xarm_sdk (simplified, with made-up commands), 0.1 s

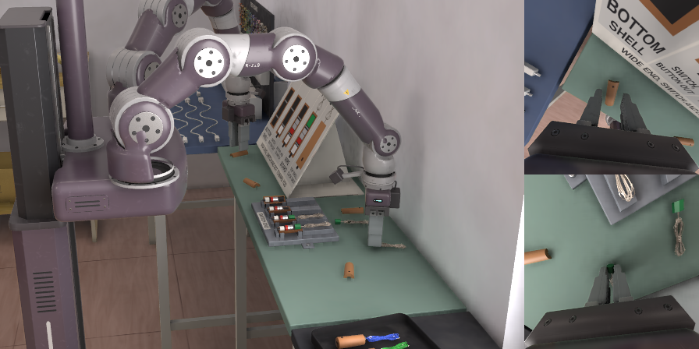R 539 -138 19, 0 0 -100, 31 95 0, 12. L 345 488 33, 0 0 -100, 43 -90 0, 34. Base. Camera 34 -1517 722, 17 92 -36, 98 -18 0
right.set_servo_cartesian([538.6, -137.9, 19.0, -179.8, -0.1, 162.0])
right.set_gripper_position(106)
left.set_servo_cartesian([345.4, 487.6, 33.1, 179.9, -0.2, 25.7])
left.set_gripper_position(310)
base.move(0.0, 0.0, 0.0)

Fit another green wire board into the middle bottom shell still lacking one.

right.set_servo_cartesian([538.4, -137.9, 27.1, -180.0, -0.2, 162.0])
right.set_gripper_position(85)
left.set_servo_cartesian([345.4, 487.4, 33.1, 179.9, -0.2, 25.7])
base.move(-0.1, 0.0, 0.0)
